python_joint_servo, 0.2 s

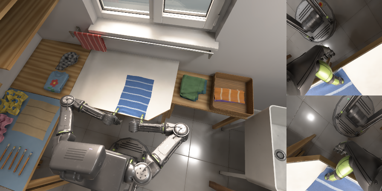R joints 76 35 -102 131 52 -85 -79, 368 -108 771, 80 0 -60, -60 1 -80, 82, tips 15 -3 124, 21 94 125, 4 94 125, -13 95 121, -27 94 107. L joints 78 32 -103 129 54 -85 -79, 371 98 773, 79 -1 -62, 62 0 79, 81, tips 15 2 124, 21 -94 125, 4 -94 125, -13 -95 122, -27 -93 108. Torso joints 330. Base. Camera 143 -256 1887, 36 16 -92, 25 -97 -7
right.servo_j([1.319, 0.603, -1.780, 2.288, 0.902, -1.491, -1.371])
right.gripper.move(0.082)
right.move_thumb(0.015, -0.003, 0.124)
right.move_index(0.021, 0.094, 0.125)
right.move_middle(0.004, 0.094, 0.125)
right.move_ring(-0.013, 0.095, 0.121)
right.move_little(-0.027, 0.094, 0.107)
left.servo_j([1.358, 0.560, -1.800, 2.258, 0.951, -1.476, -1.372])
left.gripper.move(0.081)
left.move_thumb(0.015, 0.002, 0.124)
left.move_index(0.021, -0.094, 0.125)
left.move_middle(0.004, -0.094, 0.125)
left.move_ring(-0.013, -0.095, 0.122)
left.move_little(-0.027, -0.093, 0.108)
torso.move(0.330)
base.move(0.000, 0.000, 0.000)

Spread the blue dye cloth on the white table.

right.servo_j([1.310, 0.601, -1.786, 2.304, 0.894, -1.500, -1.353])
right.gripper.move(0.067)
right.move_thumb(0.015, 0.005, 0.125)
right.move_index(0.021, 0.095, 0.125)
right.move_ring(-0.013, 0.094, 0.122)
right.move_little(-0.027, 0.095, 0.107)
left.servo_j([1.353, 0.561, -1.804, 2.278, 0.945, -1.485, -1.355])
left.gripper.move(0.066)
left.move_thumb(0.015, -0.004, 0.125)
left.move_ring(-0.013, -0.095, 0.121)
left.move_little(-0.028, -0.095, 0.107)
